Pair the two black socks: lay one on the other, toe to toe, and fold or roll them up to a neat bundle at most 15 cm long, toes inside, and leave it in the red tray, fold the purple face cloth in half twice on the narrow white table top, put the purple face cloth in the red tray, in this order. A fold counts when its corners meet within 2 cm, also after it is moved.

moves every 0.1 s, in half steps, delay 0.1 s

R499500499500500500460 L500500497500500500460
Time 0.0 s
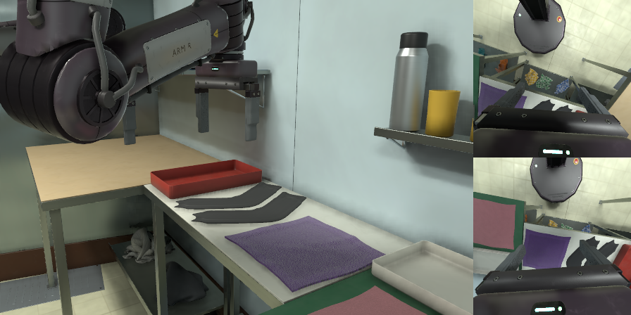C513 R494530416500600500427500569110e458505340 L436536437499600499427500569110e358497395

R503504506501498499460 L503510497499502499460
R510512515506494494460 L510526498496506496460e521500473
R520524531511490491500 L520552497491512492500
R528536546515486487500 L534576494487518488460
R534542557519482485460 L544584489490520482460
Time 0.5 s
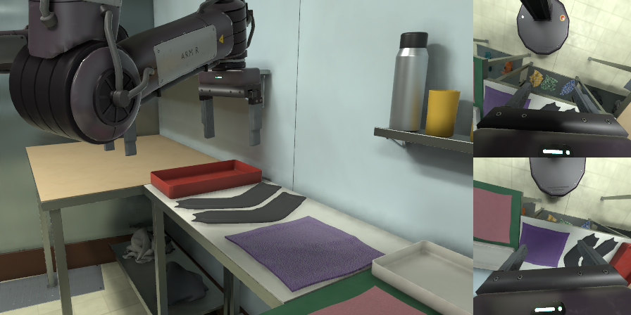C513 R497534422505600505423500564095e462505340 L440545436504600494433507573078e362496389

R537542557519480485460 L552576483498518476470
R535542556521480484467 L557562475506514473500
R535542556521482484500 L563550469511512469500
R537542554521480487500 L566536466514516477500
R539542554522480488500 L564524467520520494500
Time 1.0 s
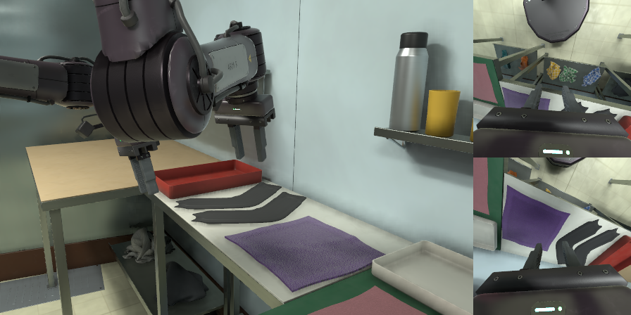C513 R508547438517595525413502549040e480505338 L456564430526596493448520583041e369496383

R546542556521480490500 L559520470524522507500
R552540555521478492500 L555520472523522511500
R555534555521476495500 L557516472519522512500
R559526551521474495500 L567504467510520515500
R559518545520476497500 L571486466502518518500
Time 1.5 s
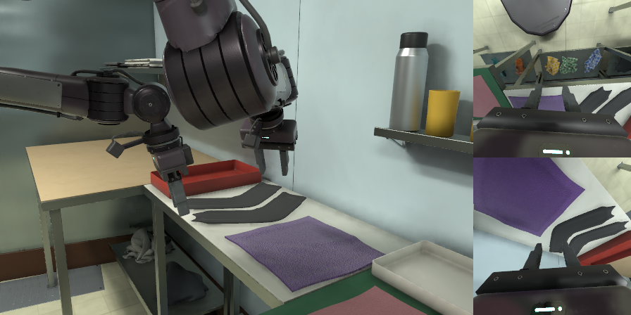C513 R522558454516587546405501530040e495501340 L473569423518598508467499594041e371503416

R555512541516476498500 L569464469492516520500
R543504533513480498500 L550458479489512517500
R527500521508488500500 L529466489493508510500
R510498510 L510480496497504506500
R499496504501498499500 L499492499
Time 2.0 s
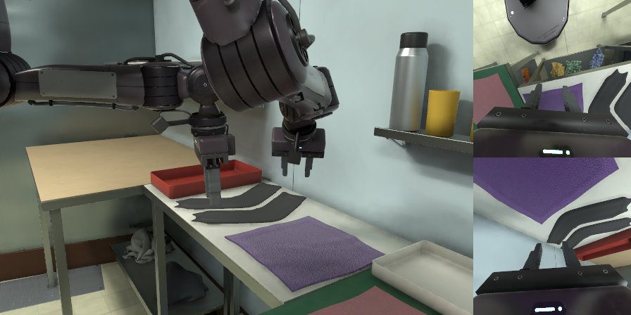C513 R534561463507581558401500513040e503497349 L488561417504600501478499598041e394505415

hold
hold
hold
R500504500e507502504 L500504500e503506497
R500516500e507514504 L499516499e503520497
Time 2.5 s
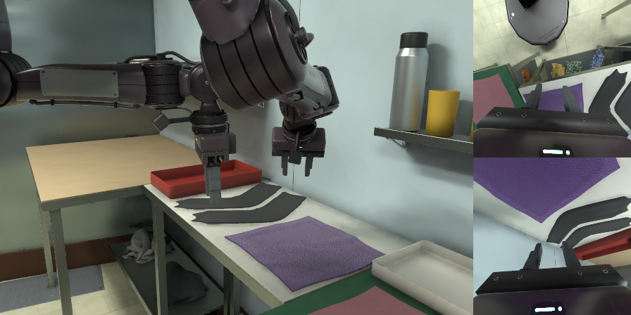C513 R534561463508581558401500513040e503497349 L488561417503600501478500598041e395505414

R499532499e503532503 L497532500e503534497
R497544500e500540506 L497546500e503540497
R497548500e500540506 L497550500e503540497
R497544500e500538506 L497546500e503540497
R497540500e502538504 L497538500e501540499
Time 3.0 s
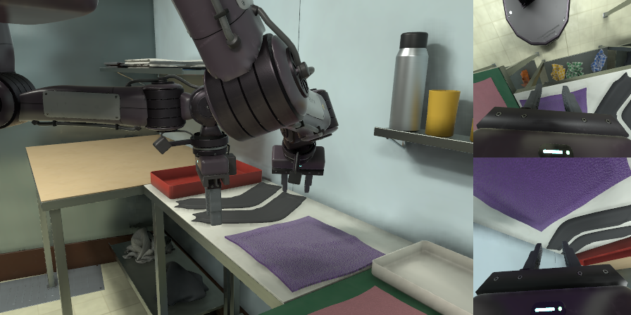C513 R534572463508581558401500513040e504505349 L488572417503600501478500598041e395514414

R497536500e502538504 L499534499e501540499
R499526499e501538501 L497528500e503540500
R499510499e501526501 Le503526500
hold
hold
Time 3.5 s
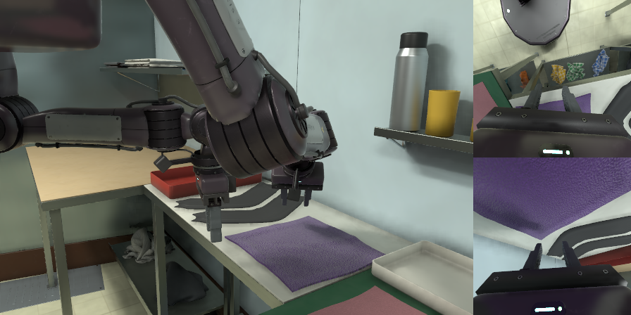C513 R535579463508581558401500513040e504515349 L488579417503600501478500598041e395524415

R496500499
hold
L499500499
B502504498
B507513494
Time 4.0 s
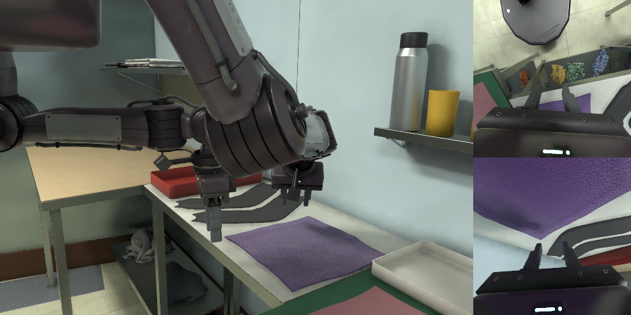C513 R534580463508581558401500513040e504515349 L488579417503600501478500598041e395524415

B513523489
R496500507500500500500 B517533485
B521541481
B525547478
B529551476
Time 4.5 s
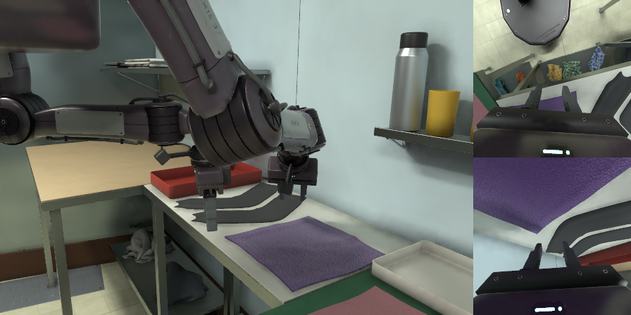C513 R534579475511581558402500518040e498515361 L485579431503600501484500599041e392524431

B530554474
B531555473
B531555474
B530554475
B527550476
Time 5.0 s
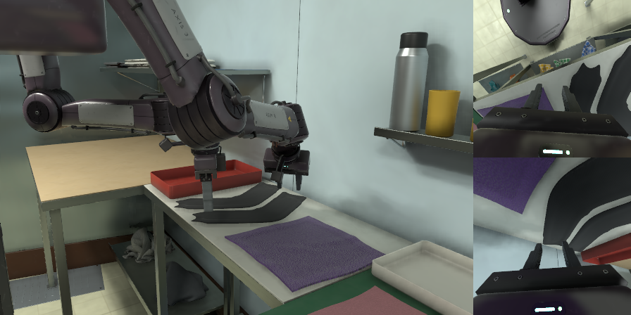C513 R535580496516581557404500528040e488515385 L482579458503600500494500600041e390524466

B524545478
B520538482
R498498496 B516530486
B511521490
B506511494
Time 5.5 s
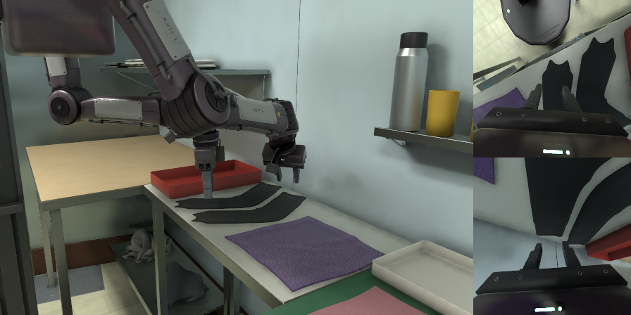C513 R537580511521581555406500535040e481515405 L481579477504600500501500600041e390524494

hold
hold
hold
L499500501
hold
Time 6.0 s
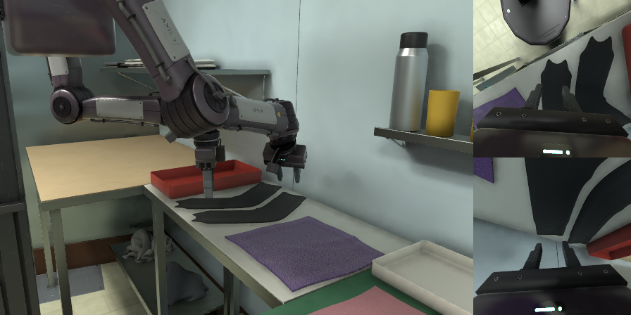C513 R537579511521581555407500536040e481515407 L481579477503600500502500600041e390524497

hold
hold
hold
hold
R499512501 L499514501
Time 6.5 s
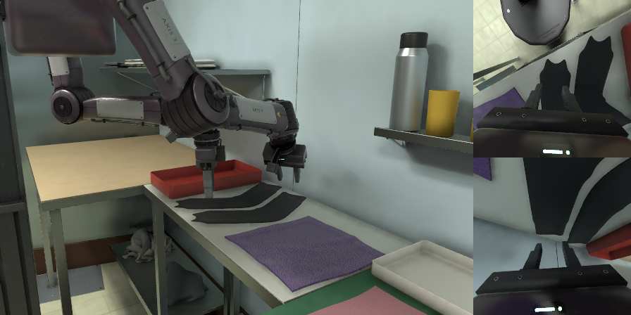C513 R537580512521581555407500536040e481515408 L481579478504600500502500600041e391524497

R499528507 L500530506
R500538508 L502544507
R503544508500498500500 L502550507
R499546507 L502550507500498500500
R499540504 L500544506
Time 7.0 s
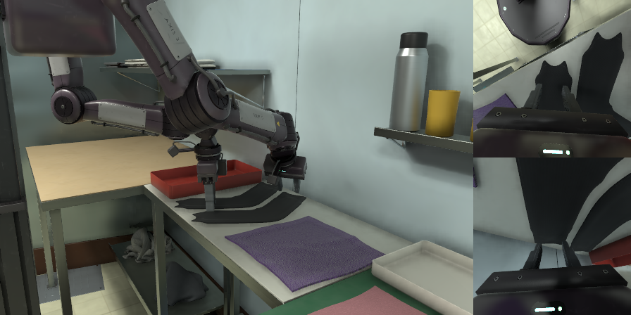C513 R538589514520581555406499535040e481515412 L482590479503600500501500600041e391524496

R497528500 L499532501
R499516499 L497520500
R497506500
hold
hold
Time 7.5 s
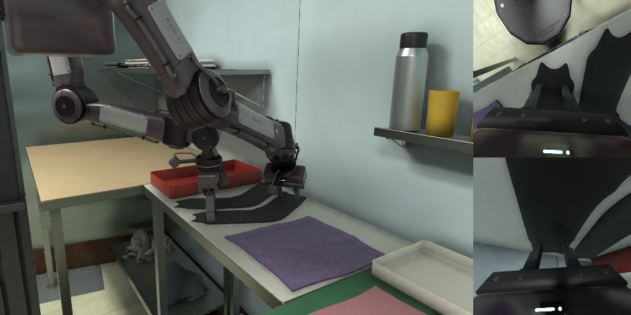C513 R538595514520581556406500535040e482514416 L482596480504600500501500600041e393524495

R499504499497500500490 L497504500500500500490
R497504497497500500490 L497504500500500500490
R497504497500500500490 L497504500500500500490
hold
R497504497499500501490
R499504499499500501490 L496504502500500500490
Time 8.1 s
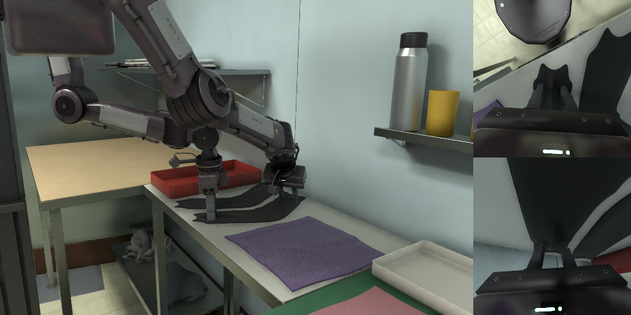C513 R538595514521580556406500535030e482514416 L483596479504600500501500600031e393524495

R497504500500500500490 L496504502500500500490
R496504499499500499490 L496504502500500500490
R496504496497500500494 L496504502500500500490
R497504497499500501494 L496504502500500500490
L494504500500500500493
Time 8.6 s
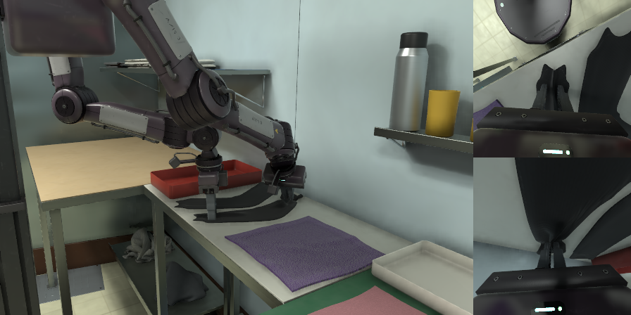C513 R538595514521581555406500535004e482514416 L483596479504600500501500600015e393524495

L494504500500500500494
L496504502500500500494
R497504497500500500490 L496504502499500501494
hold
hold
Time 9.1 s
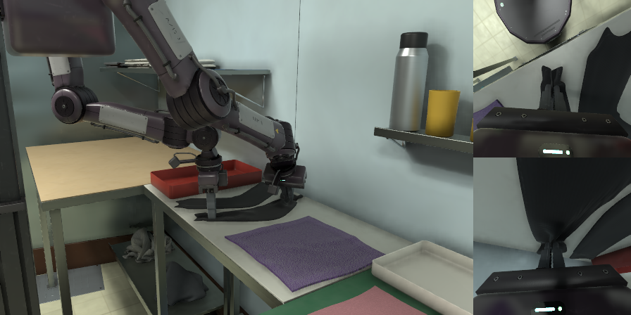C513 R538595514520580556406500535003e482514416 L483596480504600500501500600004e393524495

hold
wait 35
R496492502 L494492503
R493476504 L492476506
R488456516 L488454516
R478446529 L481442526
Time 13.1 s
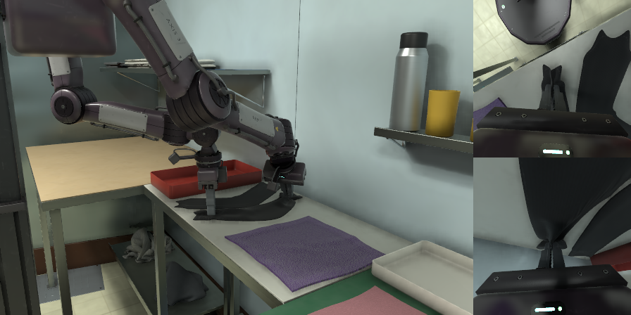C513 R537591515520581555406500535003e481514415 L482593481503600499501500600004e391524495

R468452542 L470448540
R463466550 L463462553
R462482557 L459482560
R460498559 L457500562503498500500
R462512557 L459516560
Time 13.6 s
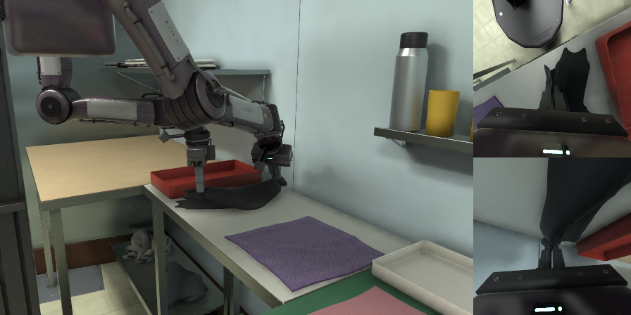C513 R529583528520581555406500535003e479514419 L473583494504600499501500600004e381524497

R464524552 L464530555500500500500
R474538536 L474544536
R485546519 L486552514
R496536504 L497542503
R498522496500500500540 L501526499500500500540
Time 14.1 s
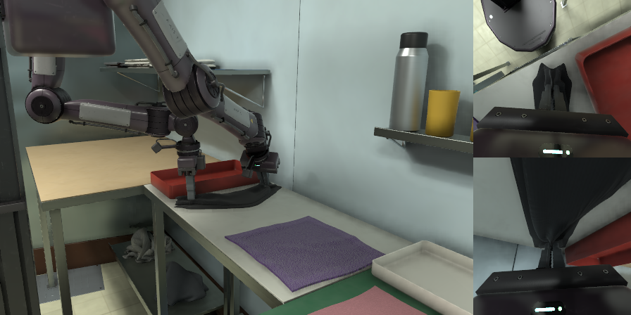C513 R522592539520581555406500535003e477511433 L466593504504600500501500600004e375524496

R500510494500500500540 L501512496500500500540
R498502496500500500540 L498502496503500500540
R498500496500500500540 L497500497501500501537
R500500497500500500536 L497500500500500500500
hold
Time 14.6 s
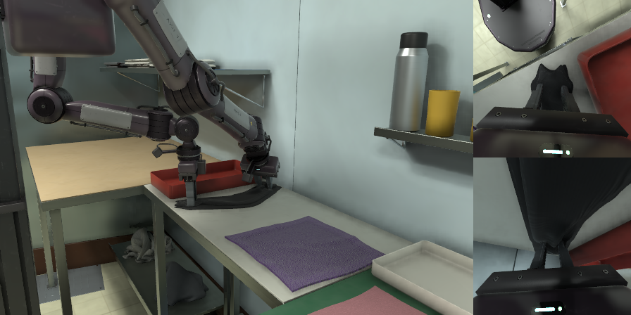C513 R522594539520581556406500535030e477510435 L466595504503600500501500600043e375524497

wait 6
L499500499
hold
hold
R497482497 L499488499
R496464490499502501500 L499476499500502500500
R492448468499508501500 L500474497499516499500
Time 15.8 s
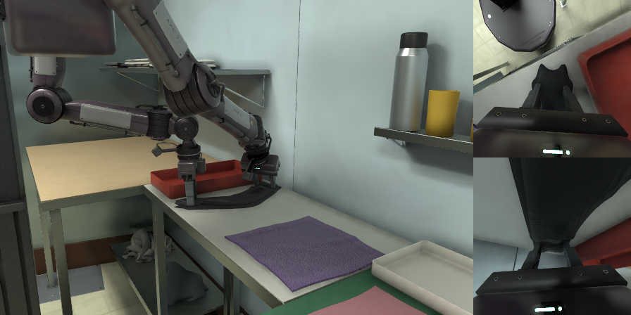C513 R522592538520581555406500535045e477511433 L466594504503600500501500600045e375524497

R486444439499514501491 L500480497499530499500
R481454418496516502500 L497482497497538497500
R480468408496518502500 L497486497497542497500
R477480406497520503500 L499488499498544496500
R478486404497520503500e476512416 L500486500498544496500
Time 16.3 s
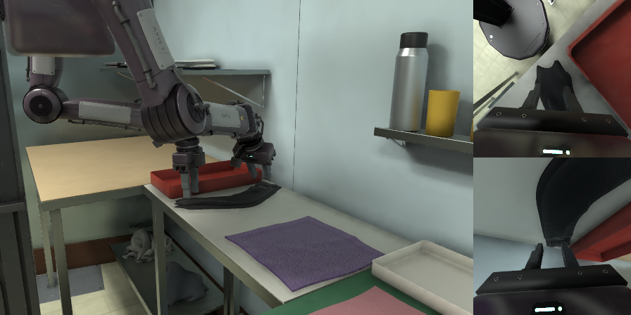C513 R517580519526583549412499548036e471519412 L466589504505600496533502594045e374524494

R478488404497520503500 L499488499497542497500
R478490404497520503500 L497488497497542497500
R478490404496520504500 L497488497497542497500
R478492404494520503500 L494488497499542499500
R477494403496518502500 L493488496499542499500
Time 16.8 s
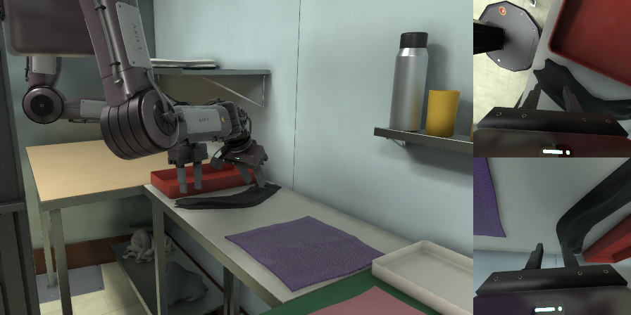C513 R511577492532585541423498564036e463521388 L466586504505599491569503573045e375523490

R477494403497518503500 L493490496497542497500
R478496404497520503500 L491496495497544497500
R477498406496520502500 L490502496498544496500
R477498406494520503500 L494506497498542496500
R477500406494518503500 L494510497497540497500
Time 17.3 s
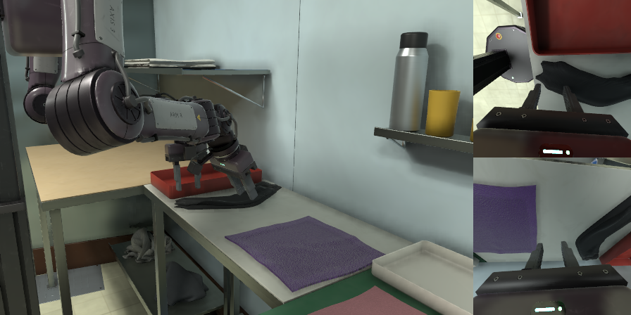C513 R505576465537587532436499577036e455514366 L464585502504599487592501538045e378523486

R477504411496518502500e487454438 L496510499497540497500
R480508423497516503500e492458448 L499510499497536497500
R486510445499510501500e494470466 L499508501499524499500
R492512470 L499506501500512500500
R495508487 L496504502500506500500
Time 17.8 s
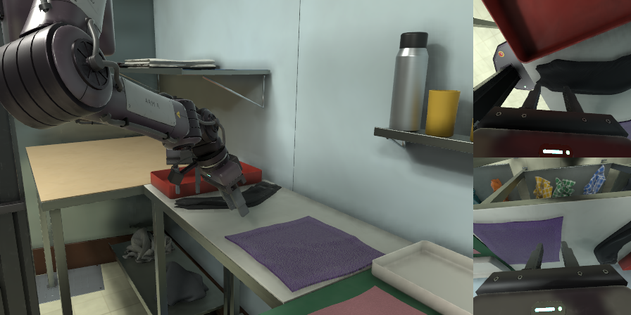C513 R500578445538589525447500585036e451502350 L464587502501599485600500508045e382523486

L496500502
hold
hold
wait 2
R496498502
hold
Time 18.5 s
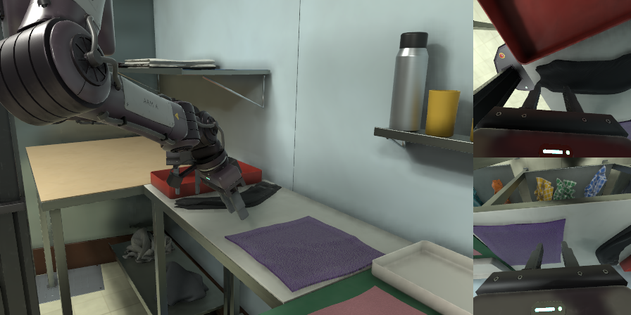C513 R500579444538589524447500585036e451501349 L464588502501599484600500506045e382523486

R496498502
hold
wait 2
L496510502
L493522502
L493528502500498500500
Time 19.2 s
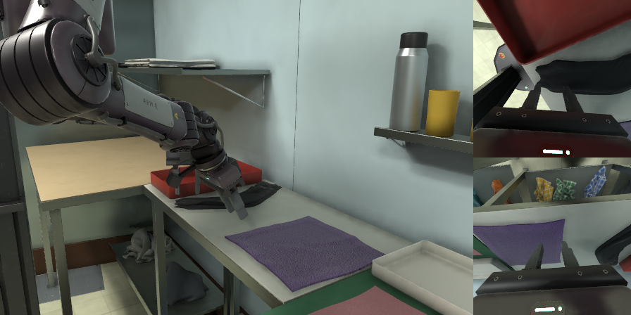C513 R500579444538589524447500585036e451501350 L464589502501599484600500506045e382524487

L493530502
L496524502
L497514500
L499506499
hold
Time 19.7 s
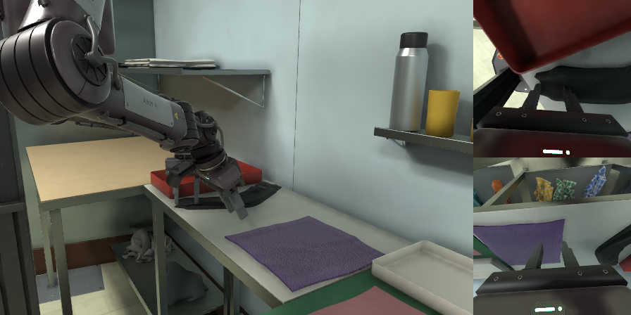C513 R500579444538589524447500585036e451501350 L463595503501599485600500507045e380524492

L497502500
L497502500500500500490
L497502500500500500490
L497502500500500500490
L496502499500500500490
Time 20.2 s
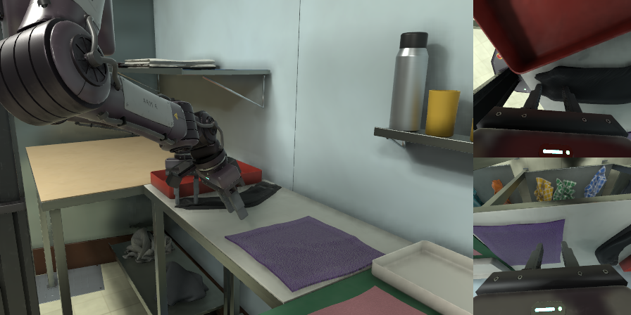C513 R500579444538589524447500585036e451501350 L463596503501599485600500507035e380524492

L496502499499500501490
L494502500499502501490
L494502500500502500490
L496502499500500500490
L496502499500500500492
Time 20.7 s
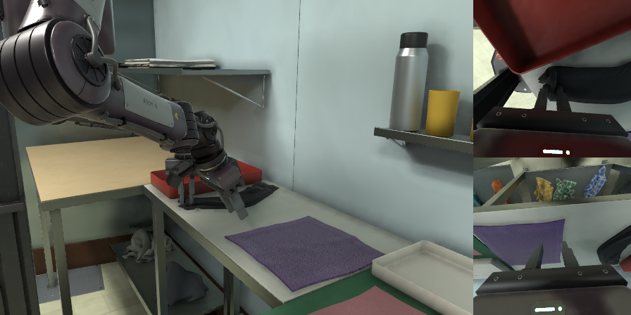C513 R500579444538589524447500585036e451501350 L463595503502599485600500507013e380524492

L496502499499500501494
hold
hold
L497502500500500500500
hold
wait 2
